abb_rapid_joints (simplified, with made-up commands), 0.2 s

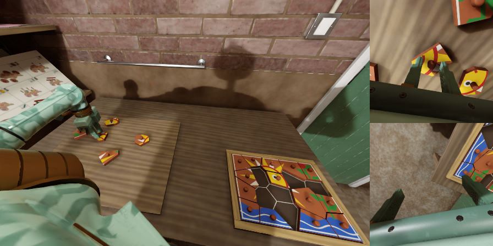R joints 102 78 -73 122 -128 131 -158, 402 -364 1000, 1 1 -100, 42 91 1, 110. L joints 137 121 -118 97 113 -117 -24, 252 647 843, 1 -1 -100, 68 74 0, 32. Torso joints 246. Base. Head 37 42. Camera 173 50 1287, 60 45 -67, 60 -80 0
T_ROB_R: MoveAbsJ [101.8,78.4,-73.0,122.3,-128.1,130.6,-157.6], v10, fine, tool0;
T_ROB_R: g_MoveTo 110.0;
T_ROB_L: MoveAbsJ [137.3,120.7,-118.0,96.6,113.2,-116.7,-24.0], v10, fine, tool0;
T_ROB_L: g_MoveTo 32.3;
Set_torso [246.0];
Set_base [0.0,0.0,0.0];
Set_head [36.9,41.9];

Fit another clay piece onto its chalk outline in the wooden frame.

T_ROB_R: MoveAbsJ [102.0,78.4,-73.0,122.3,-128.2,130.7,-157.7], v10, fine, tool0;
T_ROB_L: MoveAbsJ [137.5,120.9,-118.2,96.7,112.9,-116.3,-24.2], v20, fine, tool0;
Set_base [0.0,0.1,0.0];
